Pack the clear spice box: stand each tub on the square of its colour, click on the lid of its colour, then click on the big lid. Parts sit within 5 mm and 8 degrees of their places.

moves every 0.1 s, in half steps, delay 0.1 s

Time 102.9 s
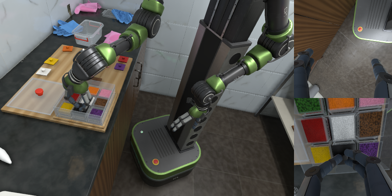C544 R451646376500600499599500484003t500490644i512511646m488510646e511587448 L570684388465593485585538536126t500575645i512426647m488426647e639577420

R504542501
R504542501
hold
hold
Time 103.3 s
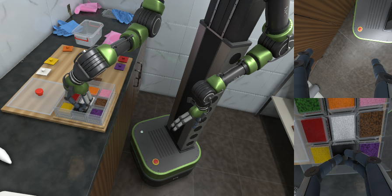C544 R451646376499600499599501484004t500490644i512511645m488510645e510586448 L571684389465593485585538536126t500575645i512426647m488426647e639577420

hold
R504522501
R504504501
R504490501
R504478501
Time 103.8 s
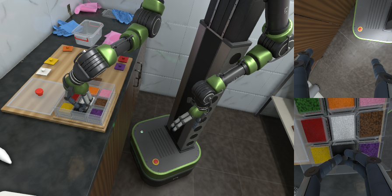C544 R451646376499600500599501484003t500490644i512511645m488510646e511587448 L570684389465593485585538536126t500575645i512426647m488426647e639577420

R502476502
hold
hold
hold
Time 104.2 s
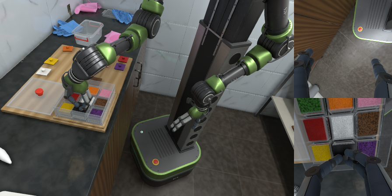C544 R451643376500600500599500484004t500490644i512512646m488510646e511587448 L570684388465593485585538536126t500575645i512426647m488426647e639577420

hold
hold
hold
hold
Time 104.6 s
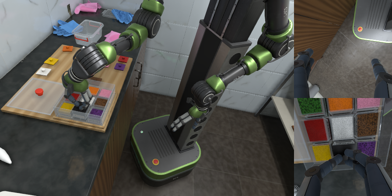C544 R451643376500600500599500484004t500490644i512512646m488510646e511587449 L570684388465593485585538536126t500575645i512426647m488426647e639577420

R503498504
hold
R503498504
hold
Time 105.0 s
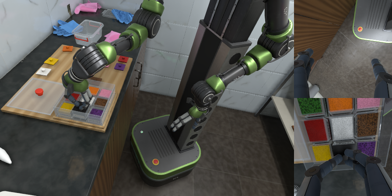C544 R451643376500600500599500484004t500490644i512512646m488510646e511587449 L570684388465593485585538536126t500575645i512426647m488426647e639577420

hold
R500504502
R498512502i500491497
R498514502t500506497i500495498m500495498
R498512502t500496500i500502500m500503500
Rt500490501i500507500m500508500
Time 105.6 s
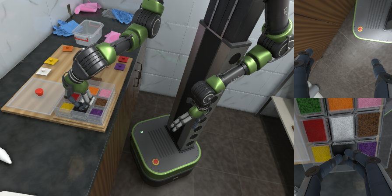C544 R451645376500600500599500484004t500490644i512512646m488511646e511587449 L570684388465593485585538536126t500575645i512426647m488426647e639577420

R500502502t500489501i500508500m500509500
Rt500491501m500509500
Rt500496500m500504500
Rt500499500i500501500
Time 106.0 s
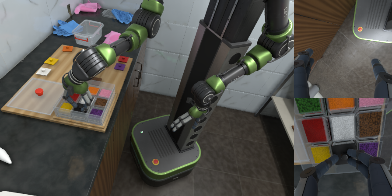C544 R451645376500600500599500484023t500479645i512519646m488520646e511587449 L570684388465593485585538536126t500575645i512426647m488426647e639577420

hold
R500494502
R502486502
R502472502
R502462502
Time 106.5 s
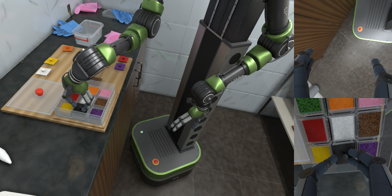C544 R451644376500600500599500484024t500479645i512520646m488520646e511587449 L570684388465593485585538536126t500575645i512426647m488426647e639577420

R490458514
R473460531t500504499i500498500m500497500
R447470558t500503500m500498500
R424482580500498500500t500503499
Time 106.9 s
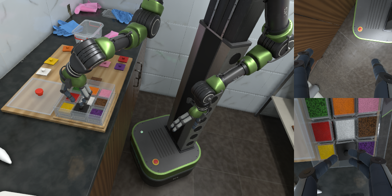C544 R449638378500600500599500484022t500480645i512519646m488519646e510587449 L570684388465593485585538536126t500575645i512426647m488426647e639577420

R411494596t500507498i500495499m500495499
R404502606t500501500i500499500m500499500
R401508608500498500500t500504499i500496499m500496499
R401512608t500499501i500500501m500500501
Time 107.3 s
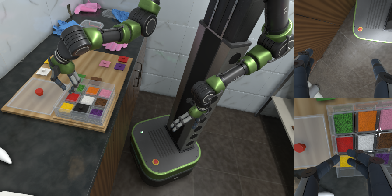C544 R434637393500600500599499485014t500485644i512516646m488516646e507589456 L570684388465593485585538536126t500575645i512426647m488426647e639577420

R400516606500498502500t500504499i500496499m500496499
R402518604500498502500t500497502i500501501m500501501
R402524604t500497501
R404526604500498502500
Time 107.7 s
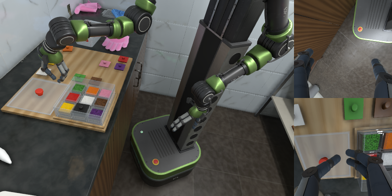C544 R416641412501600500599499487014t500484645i512515646m488515646e500590464 L570684388465593485585538536126t500575645i512426647m488426647e639577420

R402528604500498502500
R404530604
R409532599500498500500
R418530591
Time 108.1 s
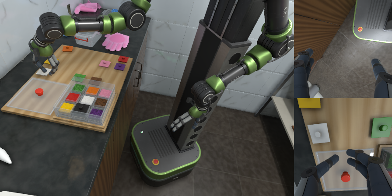C544 R402645427500600500599500488017t500482645i512516647m488516647e494589468 L570684388465593485585538536126t500575645i512426647m488426647e639577420

R432526577500498502500
R447520558500498502500
R468514538
R483506519
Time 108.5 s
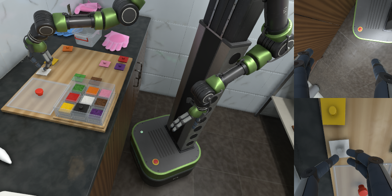C544 R390649439501600500599499489017t500482645i512516647m488516647e487585472 L570684388466593485585538536126t500575645i512426647m488426647e639577420

R495502509
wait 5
R502498500
hold
hold
R502516500
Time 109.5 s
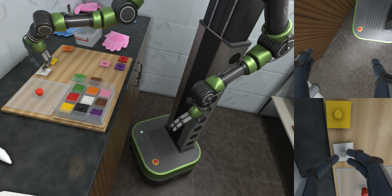C544 R389650440500600500599500489017t500482645i512516647m488516647e485585472 L570684388466593485585538536126t500575645i512426647m488426647e639577420

R502532500t500504500i500496500m500496500
R504536499i500495500m500495500
R502526500t500504500i500495500m500495500
R502512500t500504500i500495500m500495500
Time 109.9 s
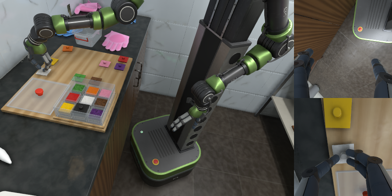C544 R389655440500600500599500489010t500485645i512513647m488513647e485584472 L570684388466593485585538536126t500575645i512426647m488426647e639577420

Rt500499500i500495500m500495500
Rt500499500i500495500m500499500
Rt500501500i500499500m500499500
Rt500507497i500497498m500496498
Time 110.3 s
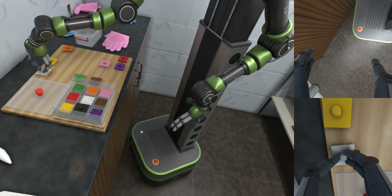C544 R389655440500600500599500489008t500485646i512509647m488511647e484584472 L570684388465593485585538536126t500575645i512426647m488426647e639577420

Rt500512496i500494497m500493497
R502502500t500514494i500491496m500490496
R504494499
R515482491
